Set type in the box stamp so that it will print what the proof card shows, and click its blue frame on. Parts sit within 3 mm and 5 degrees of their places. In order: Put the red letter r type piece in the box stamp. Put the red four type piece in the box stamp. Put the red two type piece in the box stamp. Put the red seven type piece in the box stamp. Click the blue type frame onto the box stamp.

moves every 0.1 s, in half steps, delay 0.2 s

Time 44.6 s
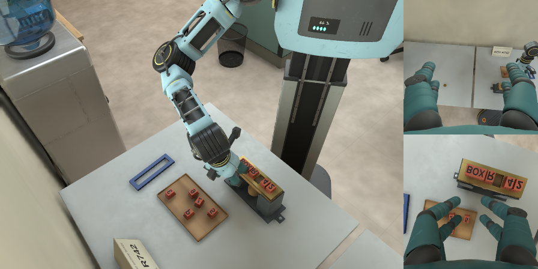C549 R502683369515594531591500457032t519476631i519524631m481524631r481476631e470629425 L593585330441561447432499574112t519566631i519434631m481434631r481566631e686597370

R436536505514390500500
R438542503518392504500
R444548501520394506500
R450556497520396510500
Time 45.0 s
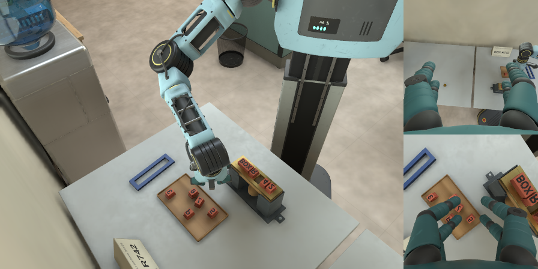C549 R490689370492591541598500520032t519476631i519524631m481524631r481476631e470626420 L593585330441561447432499574112t519566631i519434631m481434631r481566631e686597371

R458562495518402512500
R470564495514414514500
R482564498510428514500
R492558500506452510500
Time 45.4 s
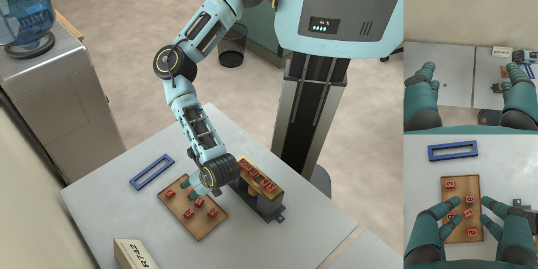C549 R481699369463585538571500570032t519476631i519524631m481524631r481476631e474627415 L593585330441561447432499574112t519566631i519434631m481434631r481566631e686597371

R498548500502472506500
R502532500
hold
hold
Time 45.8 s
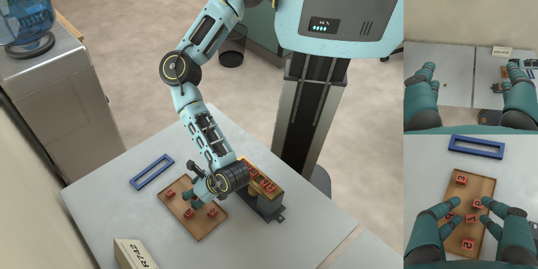C549 R480708369451582531554500584032t519476631i519524631m481524631r481476631e477629414 L593585330441561447432499574112t519566631i519434631m481434631r481566631e686597371

hold
hold
R500510504500498498500
R500520504
R500528504
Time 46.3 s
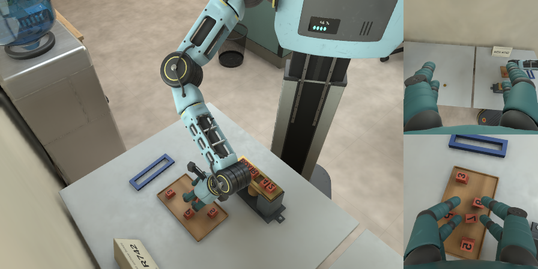C549 R480709369451582531554501584032t519476631i519524631m481524631r481476631e477630414 L593585330441561447432499574112t519566631i519434631m481434631r481566631e686597371

R502526502
R500516502
R500508502
hold
